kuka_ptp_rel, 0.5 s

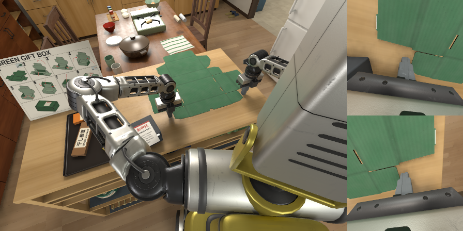R joints 81 19 -90 54 85 -82 13, 579 -148 12, 1 0 -100, 38 -92 0, 0. L joints 102 49 -122 107 91 -66 78, 421 234 12, 0 0 -100, 38 -92 0, 0. Torso joints 399. Base. Camera -43 149 662, 58 8 -81, 7 -100 -5

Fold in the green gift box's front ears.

R: PTP_REL {A1 1.16, A2 -0.38, A3 0.56, A4 2.05, A5 -0.01, A6 -1.89, A7 2.47}
L: PTP_REL {A1 0.85, A2 -1.38, A3 1.45, A4 -0.24, A5 1.46, A6 -1.61, A7 0.80}
L: GRIP(0.8)
